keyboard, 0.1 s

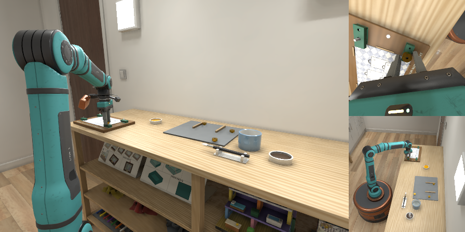R -398 290 1113, 0 100 0, -7 0 -100, 33. Base. Camera 1180, 0 23 97, 100 2 0

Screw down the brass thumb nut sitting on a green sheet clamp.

> r1 q12
